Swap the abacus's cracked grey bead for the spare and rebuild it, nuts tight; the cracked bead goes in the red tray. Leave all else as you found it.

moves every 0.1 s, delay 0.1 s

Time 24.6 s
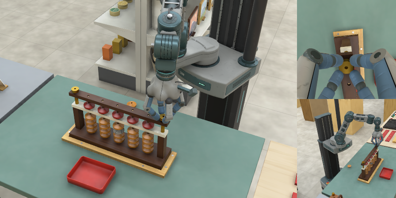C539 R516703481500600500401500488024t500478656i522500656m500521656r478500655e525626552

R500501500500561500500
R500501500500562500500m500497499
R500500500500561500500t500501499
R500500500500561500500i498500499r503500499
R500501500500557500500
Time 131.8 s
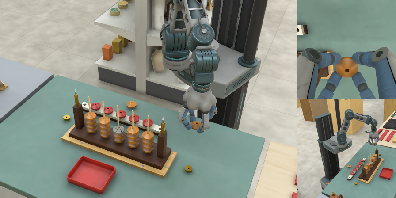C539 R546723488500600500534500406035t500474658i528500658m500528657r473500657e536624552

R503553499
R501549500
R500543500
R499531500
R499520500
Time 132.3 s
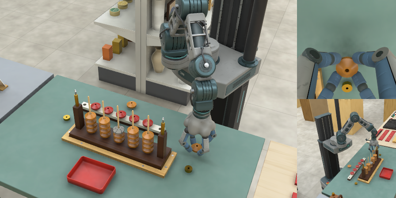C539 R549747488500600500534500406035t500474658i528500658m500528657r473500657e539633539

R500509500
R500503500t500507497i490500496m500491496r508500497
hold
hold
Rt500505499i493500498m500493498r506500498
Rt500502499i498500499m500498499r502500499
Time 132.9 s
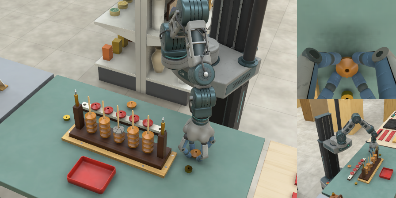C539 R549755488500600500534500406036t500474658i528500658m500528657r473500657e539636536

Rt500499500i501500500m500501500r499500500
Rt500497500i503500500m500503500r497500500
Rt500495500i505500500m500505500r495500500
Rt500492500i507500500m500508500r492500500
Rt500494500i505500500m500504500r495500500
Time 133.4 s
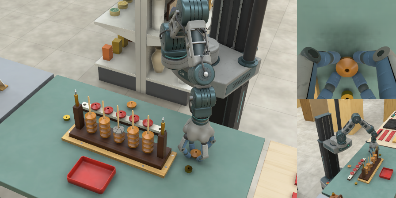C539 R548755488500600500534500406042t500470658i531500658m500531657r470500657e539636536

Ri502500500
R500497500
R500486500
R500471501
R499457501t500501499
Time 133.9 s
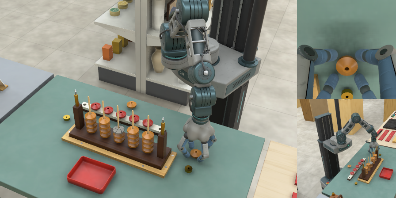C539 R548752488500600500534499406052t500464658i535500658m500535657r465500657e539635537

R497448501
R495445501
R494444501
R491444502498500502500
R488445503495500503500
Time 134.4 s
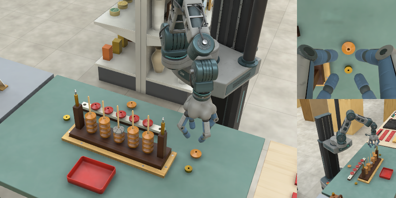C539 R547726488500600499534499406051t500465657i535500658m500535657r465500657e536625551

R480448505493500504500
R471454506492500504500
R460466507492500504500
R452478509492500504500
R447489510492500505500
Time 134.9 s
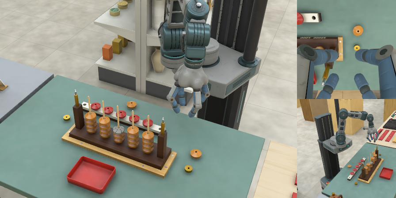C539 R534701491494599486534489407051t500465657i535500658m500535657r465500657e531619569

R445496510492500505500
R444500510491500504500
R444500510491500504500
R444500511492500504500
R445500511492500505500
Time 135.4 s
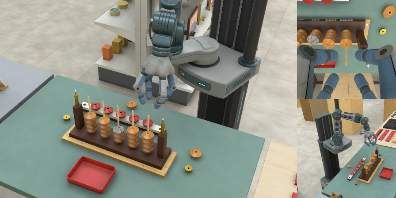C539 R508698495488595472536478409051t500465657i535500658m500535657r465500657e525618583

R445501511491500505500
R448504510491500504500
R464519507494501502500
R483535503497501501500
R496544500499500501500e489506487
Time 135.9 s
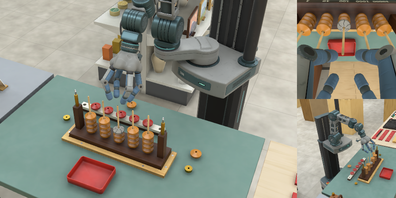C539 R478701501481589458537467413051t500465657i535500658m500535657r465500657e520619589

R500546500
R501547501
R501545500
R501539500
R501532500
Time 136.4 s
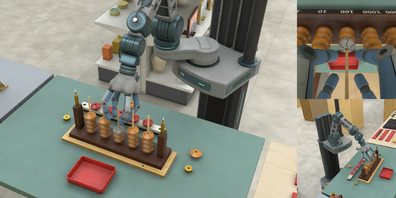C539 R477725500480588457538467414051t500465657i535500658m500535657r465500657e514622579

R501524500
R501518500
R500510500
hold
hold
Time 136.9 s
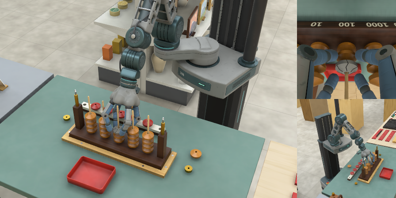C539 R477737501480588457538467414051t500465657i535500658m500535657r465500657e511626572

hold
Rt500508500i494500500
hold
Ri494500500
Ri495500499
Rt500502500
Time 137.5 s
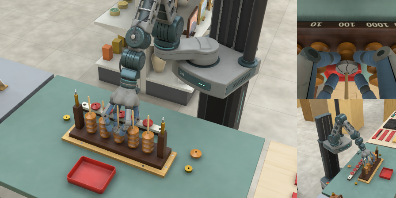C539 R477737500480588457538467414044t500472657i530500658m500535657r465500657e511626572

Rt500503501
Rt500504501i498500500
hold
Rt500501500
Rt500498499
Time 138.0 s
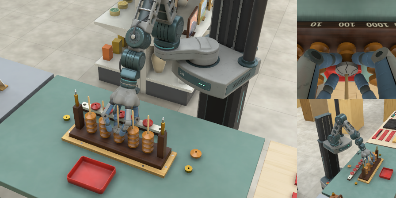C539 R477737501480588457538467414041t500476658i527500657m500535657r465500657e511626572

Rt500497498
hold
Rt500499500
hold
R500499500
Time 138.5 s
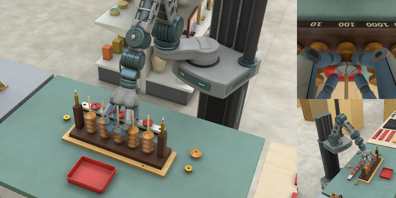C539 R477737500480588457538467414043t500473657i526500657m500535657r465500657e511626572

R500494500502500499500t500501500
R500489499506500497500
R499485497514500494500
R498483495522500490500
R498482495527500488500
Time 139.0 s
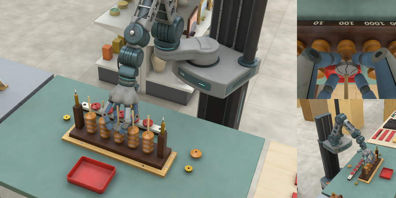C539 R477733500484593466536474411043t500474657i526500658m500535657r465500657e511625571

R498483495527500488500
R499489497517500492500
R499496499507500497500
hold
Rt500502500
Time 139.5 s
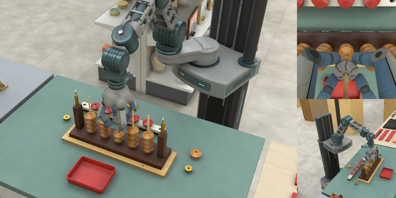C539 R477727500500600500534500406043t500473658i527500658m500535657r465500657e508630557

Rt500501500
hold
Ri495500500m500496501r504500501
Rt500505500
Rt500506500i495500500m500496501r504500501
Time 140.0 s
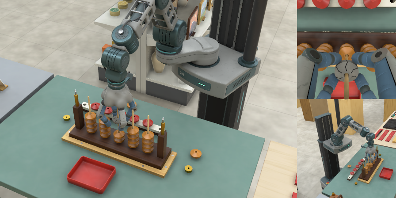C539 R476727500500600500534500406042t500474658i526500658m500535658r465500658e508630557

R500500500t500509500i493500499m500495501r505500501
Rt500509498i492500498m500494500r506500500
Rt500509498i491500497m500494500r506500500
Rt500506497i494500497m500493499r507500499
Rt500499497i499500498
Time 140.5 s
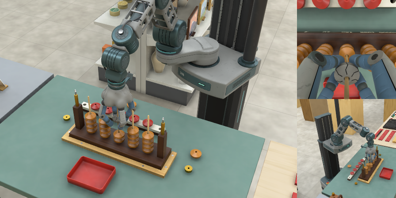C539 R476727500500600500534500406025t500483657i519500657m500527659r473500659e508630557

Rt500494499i504500500
Rt500494499i506500501
Rt500493502i506500502
Rt500497502i503500501
Rt500499502i501500501
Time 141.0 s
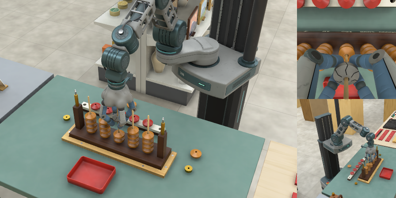C539 R476727500500600500534500406025t500479655i521500657m500522658r478500658e508630557

hold
hold
hold
R500486500
R500471500
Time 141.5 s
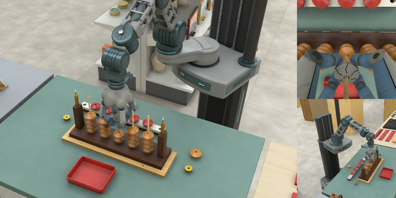C539 R476727500500600500534500406026t500477657i523500658m500522658r478500658e508630557

R500457500
R500450499
R496450493
R492457485500500500500
R484476470499499500500
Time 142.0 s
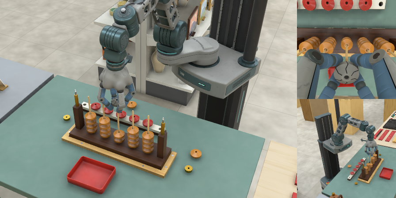C539 R476705499499600499534500406026t500477657i523500658m500522658r478500658e511626561

R477497459498499501500
R475517456498499501500
R477528458497499501500
R479536462497499502500
R481541465497499502500
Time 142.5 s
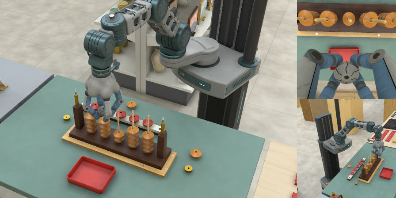C539 R465704480499600497536497407026t500477657i523500658m500522658r478500658e504638543

R483545468497499502500
R483546470497500502500
R485548475497500502500
R489549480497499502500
R494542489497499501500
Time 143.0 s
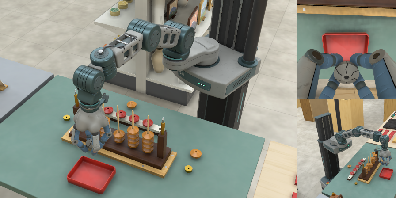C539 R456727464496600493537495407026t500477657i523500658m500522658r478500658e499657529

R497532496497499501500
R499517500
hold
R500501500
hold
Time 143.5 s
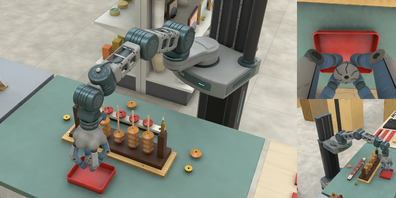C539 R455741461495599490538492408026t500477657i523500658m500522658r478500658e497663527

R500502500
R500509500
R499518499500501500500e497512499
R499523499
R500523500
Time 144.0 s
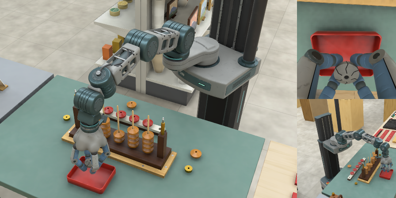C539 R455743461495599489538492408026t500477657i523500658m500522658r478500658e496665527

R500519500
R500514500
R499507500
hold
hold
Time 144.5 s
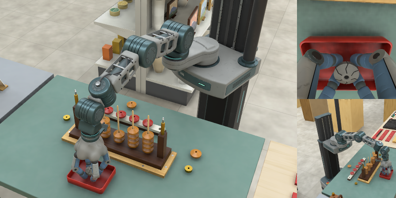C539 R455753461495599490538492408026t500477657i523500658m500522658r478500658e496669526

Rt500494500i505500500m500506500r494500500
Rt500486500i514500500m500514500r486500500
hold
hold
hold
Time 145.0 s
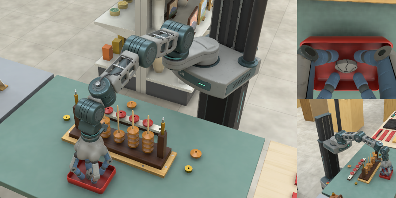C539 R454753461495599489538492408050t500465658i534500658m500534658r466500658e496669526

hold
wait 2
R500497500
R500485501
R501471502
R503457508
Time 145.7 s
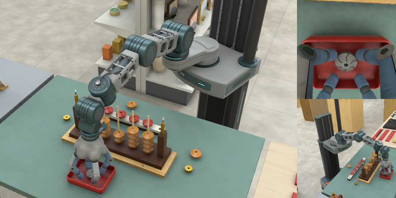C539 R454751461495599490538492408054t500464657i537500658m500536658r464500658e496668526

R505450515
R507447522501500499500
R508448526
R509450527502500499500
R510451529
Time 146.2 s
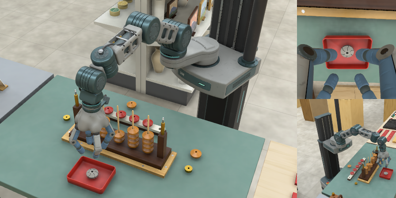C539 R457726469495599490538492408054t500464657i537500658m500536658r464500658e499649536

R510452531502501499500
R510454534e508474532
R512461539502501499500
R514470546
R516480550502500498500
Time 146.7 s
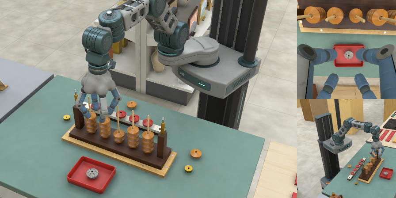C539 R463701486495600492536494407054t500464657i537500658m500536658r464500658e504633553

R517490553502500498500
R517500555
R518507555502501499500
R517515553503501499500
R516522550503500498500
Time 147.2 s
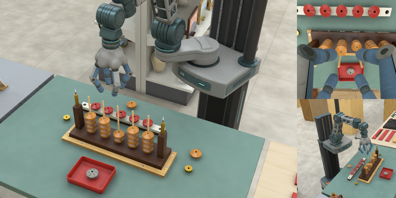C539 R472697514497600493536495407054t500464657i537500658m500536658r464500658e513621578

R514529547
R514533544502500499500
R514536542502501499500
R513538541502501499500
R512539541
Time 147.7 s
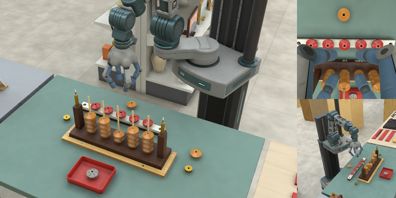C539 R480713539498600497535498406054t500464657i537500658m500536658r464500658e519619595

R512540539502500499500
R510543533e491502504
R508545525501500499500e483505496
R505540516501501499500e482508490
R502530506e485509487
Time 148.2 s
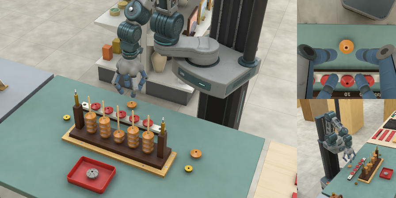C539 R486736557500600499535499406054t500464657i537500658m500536658r464500658e516619599

R500517500
hold
hold
hold
R501513500
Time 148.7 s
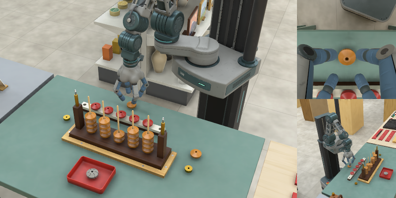C539 R486744559500600500534500406054t500464657i537500658m500536658r464500658e512622595

R501526500e487512485
R500528500
R500521501
R500511500
hold
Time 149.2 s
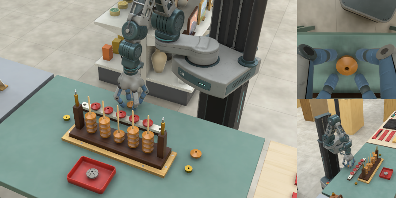C539 R486754559500600500534500406054t500464657i537500658m500536658r464500658e507626589

hold
R500500500
hold
Rt500505500i494500500m500494500r506500500
hold
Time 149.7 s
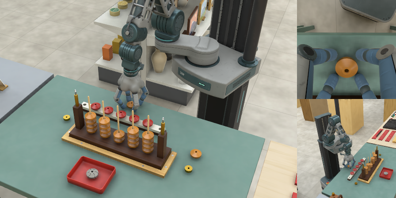C539 R486755559500600500534500406054t500464657i537500658m500536658r464500658e506627588

Rt500505500m500494500r506500500
Rt500505500i494500500m500494500r506500500
Rt500505500i494500500m500494500r506500500
Rt500505500i494500500m500494500r506500500
Rt500501500i498500499m500498499r503500499
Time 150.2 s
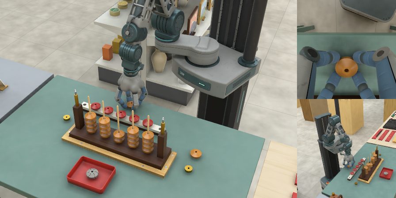C539 R486755559500600500534500406038t500471658i529500658m500528658r472500658e506627588

Rt500504498i493500497m500493497r507500497
Rt500507497i488500495m500488495r512500495
Rt500508496i486500494m500486494r514500494
R500493500r513500494
R500480499
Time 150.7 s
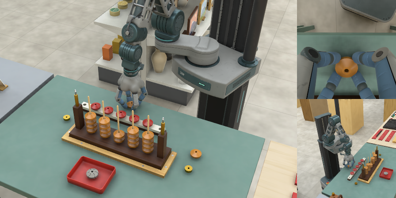C539 R486755559500600500534500406036t500472657i528500658m500527658r473500658e506627588

R499466494
R498456485
R496454476
R495455469
R495457465
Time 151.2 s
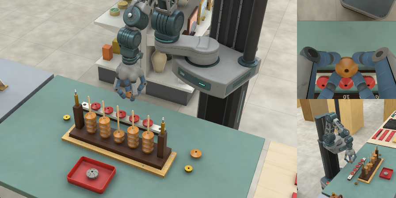C539 R485735552500600500534500406036t500472657i528500658m500527658r473500657e513621597

R494458463
R494459462
R494460462
R494461461
R494461460
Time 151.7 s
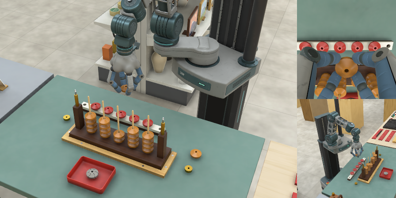C539 R482713533500600500534500406036t500472657i528500658m500527658r473500657e515620592

R493465457
R493471453
R493482450
R493494450
R493504459
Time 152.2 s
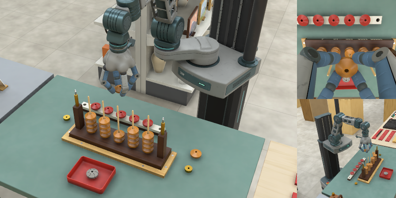C539 R478698509500600500534500406036t500472657i528500658m500527658r473500657e512623575

R496511474
R498511489
R500506497
hold
R500500500
